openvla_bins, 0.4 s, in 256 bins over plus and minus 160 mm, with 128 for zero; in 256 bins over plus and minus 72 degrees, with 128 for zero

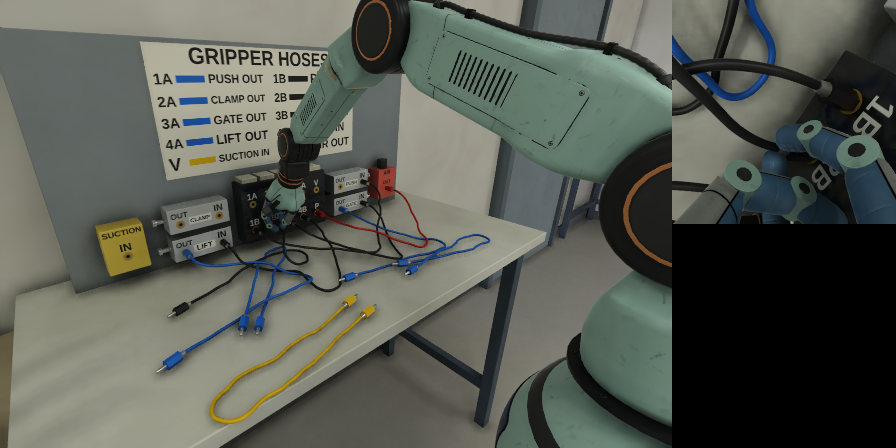R -152 6 930, -28 71 65, -58 -66 48, 17, tips 0 28 100, 11 -4 143, -9 -3 143. Base. Camera 413, -1 -93 -37

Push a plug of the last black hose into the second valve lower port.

126 127 127 128 128 128 24 128 129 129 128 128 128 126 127 130 128 128 128
